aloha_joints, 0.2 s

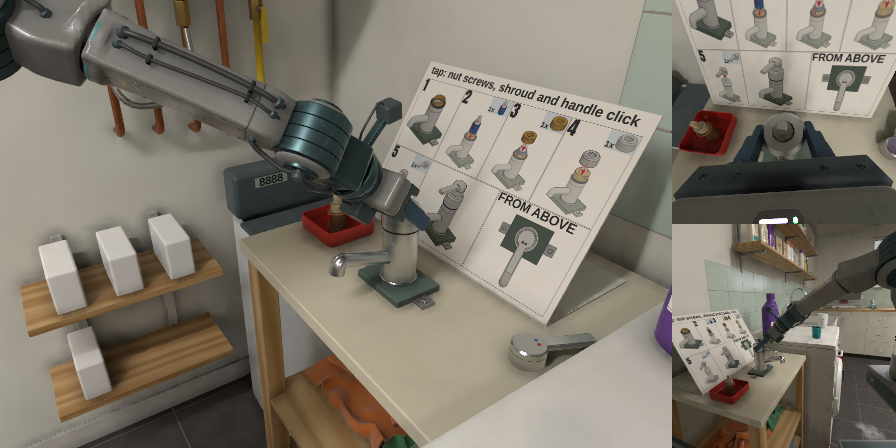R joints -46 52 -77 114 111 43 99, 671 -82 899, 73 -10 -67, -14 -99 0, 56. Torso joints 398. Base. Camera 97 -405 1235, 70 54 -47, 61 -79 -1
[-0.805, 0.905, -1.340, 1.987, 1.934, 0.753, 1.727, 0.51, 0.398, 0.000, 0.000, 0.000]

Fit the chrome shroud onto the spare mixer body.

[-0.802, 0.905, -1.338, 1.985, 1.930, 0.753, 1.730, 0.42, 0.398, 0.000, 0.000, 0.000]
